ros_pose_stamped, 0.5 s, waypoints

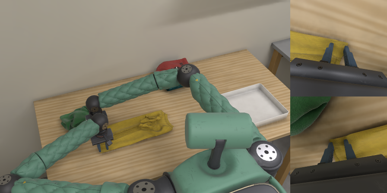R 746 277 19, 0 0 -100, 0 -100 0, 30. L 614 286 18, 0 0 -100, 0 100 0, 30. Base. Camera -457 446 1389, 68 -25 -68, -36 -93 -1
right_pose: {position: {x: 0.7457, y: 0.2774, z: 0.0186}, orientation: {x: 1.000, y: -0.001, z: 0.000, w: 0.002}}
right_gripper: {position: 0.0300}
left_pose: {position: {x: 0.6143, y: 0.2864, z: 0.0176}, orientation: {x: -0.001, y: 1.000, z: 0.001, w: 0.002}}
left_gripper: {position: 0.0298}
base: {forward: 0.0000, left: 0.0000, turn_left: 0.000}

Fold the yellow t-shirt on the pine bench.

right_pose: {position: {x: 0.7456, y: 0.2771, z: 0.0141}, orientation: {x: 1.000, y: -0.001, z: 0.000, w: 0.002}}
left_pose: {position: {x: 0.6145, y: 0.2859, z: 0.0139}, orientation: {x: -0.001, y: 1.000, z: 0.001, w: 0.002}}
